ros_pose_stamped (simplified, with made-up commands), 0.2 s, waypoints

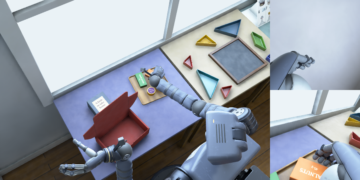R 694 -329 29, 38 -4 -92, 22 -97 13, 64, tips 15 8 124, 21 86 126, 4 87 125, -12 87 122, -28 89 109. L 438 431 546, 86 48 17, 51 -83 -22, 96, tips 15 12 123, 21 -106 124, 4 -106 125, -13 -107 122, -28 -104 102. Base. Camera 63 472 1603, 34 -35 -87, -68 -74 3
right_pose: {position: {x: 0.6945, y: -0.3285, z: 0.0291}, orientation: {x: 0.973, y: 0.119, z: 0.192, w: 0.045}}
right_gripper: {position: 0.0639}
right_thumb: {thumb_x: 0.0151, thumb_y: 0.0075, thumb_z: 0.1244}
right_index: {index_x: 0.0210, index_y: 0.0862, index_z: 0.1256}
right_middle: {middle_x: 0.0041, middle_y: 0.0867, middle_z: 0.1251}
right_ring: {ring_x: -0.0124, ring_y: 0.0872, ring_z: 0.1217}
right_little: {little_x: -0.0276, little_y: 0.0886, little_z: 0.1094}
left_pose: {position: {x: 0.4381, y: 0.4305, z: 0.5462}, orientation: {x: -0.639, y: -0.091, z: -0.713, w: 0.274}}
left_gripper: {position: 0.0960}
left_thumb: {thumb_x: 0.0150, thumb_y: 0.0120, thumb_z: 0.1231}
left_index: {index_x: 0.0211, index_y: -0.1057, index_z: 0.1242}
left_middle: {middle_x: 0.0039, middle_y: -0.1062, middle_z: 0.1253}
left_ring: {ring_x: -0.0126, ring_y: -0.1069, ring_z: 0.1215}
left_little: {little_x: -0.0282, little_y: -0.1044, little_z: 0.1022}
base: {forward: 0.0000, left: 0.0000, turn_left: 0.000}

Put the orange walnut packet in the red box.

right_pose: {position: {x: 0.6947, y: -0.3279, z: 0.0283}, orientation: {x: 0.973, y: 0.119, z: 0.192, w: 0.044}}
right_gripper: {position: 0.0641}
right_thumb: {thumb_x: 0.0152, thumb_y: 0.0072, thumb_z: 0.1244}
right_middle: {middle_x: 0.0041, middle_y: 0.0866, middle_z: 0.1251}
right_ring: {ring_x: -0.0124, ring_y: 0.0870, ring_z: 0.1217}
left_pose: {position: {x: 0.4381, y: 0.4306, z: 0.5461}, orientation: {x: -0.639, y: -0.091, z: -0.713, w: 0.274}}
base: {forward: 0.0001, left: 0.0000, turn_left: 0.001}
